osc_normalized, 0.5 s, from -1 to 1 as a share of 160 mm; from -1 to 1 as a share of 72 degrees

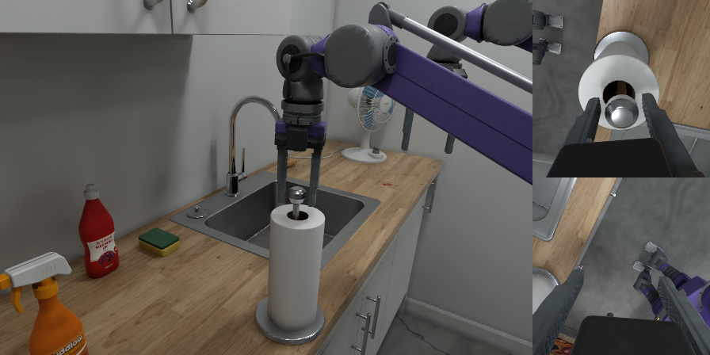R 396 -208 331, 0 0 -100, -91 -41 0, 78. L 549 83 275, 0 0 -100, 95 31 0, 43. Camera 264 631 553, 50 -78 -37, -84 -55 3

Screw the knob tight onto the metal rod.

[0.000, 0.000, 0.000, 0.000, 0.000, 0.000, -0.95, 0.000, 0.000, 0.002, 0.000, 0.000, 0.003, 0.97]
